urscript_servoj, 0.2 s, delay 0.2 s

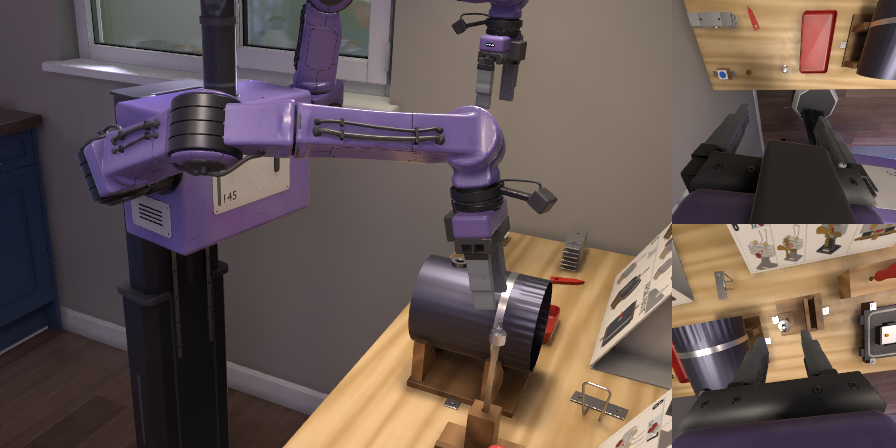R joints 116 13 65 63 87 90 7, 642 -65 258, 22 5 -97, 19 -98 -1, 47. L joints 169 -15 -43 98 50 -102 -12, 393 420 417, 0 0 -100, 0 -100 0, 94. Torso joints 756. Base. Camera 983 -859 686, -56 74 -37, 79 62 3
servoj([2.0259, 0.2341, 1.1404, 1.1055, 1.5226, 1.5642, 0.1210]) # right
rq_move(128) # right
servoj([2.9576, -0.2533, -0.7548, 1.7038, 0.8659, -1.7830, -0.2118]) # left
rq_move(0) # left
set_torso([0.756])
set_base([0.000, 0.000, 0.0000])

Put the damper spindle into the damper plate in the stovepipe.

servoj([2.0121, 0.2171, 1.1365, 1.0607, 1.5255, 1.5733, 0.0914]) # right
servoj([2.9573, -0.2524, -0.7547, 1.7029, 0.8662, -1.7844, -0.2110]) # left
